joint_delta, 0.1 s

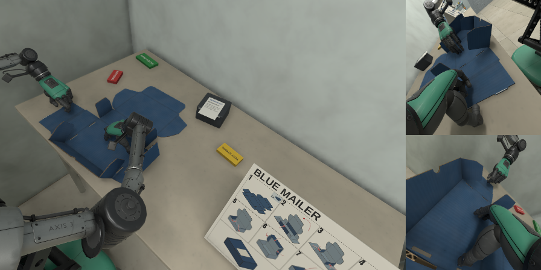R joints 49 25 -63 69 87 -58 -64, 486 -31 15, 1 3 -100, 1 100 3, 96, tips 16 -13 122, 21 106 124, 4 106 125, -13 107 122, -28 105 102. L joints 36 34 -26 56 84 -83 -95, 487 280 8, -1 -7 -100, -3 100 -7, 27, tips 16 -18 106, 16 -76 107, 6 -44 74, -10 -40 66, -22 -39 60. Torso joints 318. Base. Camera 137 -512 775, 59 25 -76, 52 -84 13

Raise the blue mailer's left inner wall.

R495482493461501501477493t497506501i500500499m499499502r500500500l500499500 L511486495466494506481501t500501500i500500500m500500500r500500500l500500500 T499 B500500500
